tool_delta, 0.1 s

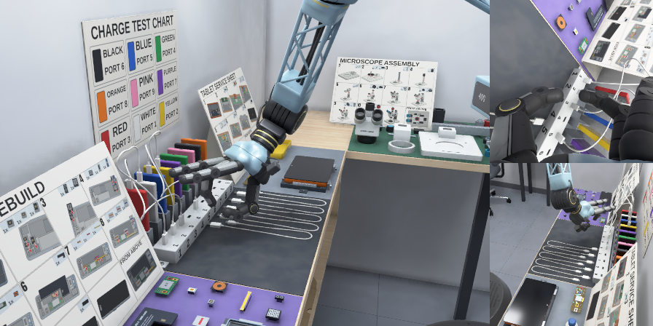R -57 477 945, -56 70 -45, -68 -69 -24, 25, tips 0 -25 158, 30 122 159, 0 23 160, -30 125 157. Base. Camera 574, 0 36 93, 100 -1 0

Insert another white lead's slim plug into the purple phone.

R488494497509499482501t500501499i500503497m500500500r500501500 B500500500
